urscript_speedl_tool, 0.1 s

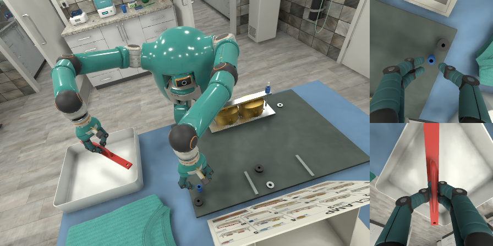R -431 555 487, -4 100 1, -53 -1 -85, 0, tips 0 1 142, 12 1 144, -12 1 144. L -69 612 334, 2 100 1, -88 3 -47, 27, tips 0 23 146, 12 -22 146, -12 -21 147. Base. Camera 686, -13 70 71, 98 18 0

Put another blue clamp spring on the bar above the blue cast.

speedl(in_tool([0.000, 0.000, 0.000, 0.00, 0.00, 0.00]), a=5) # right
rq_move(255) # right
set_thumb([0.000, 0.000, 0.000]) # right
set_index([0.000, 0.000, 0.000]) # right
set_middle([0.000, 0.000, 0.000]) # right
speedl(in_tool([-0.006, 0.006, 0.055, 0.00, 0.00, 0.00]), a=5) # left
rq_move(200) # left
set_thumb([0.000, 0.000, 0.000]) # left
set_index([0.000, 0.000, 0.000]) # left
set_middle([0.000, 0.000, 0.000]) # left
set_base([0.000, 0.000, 0.00])
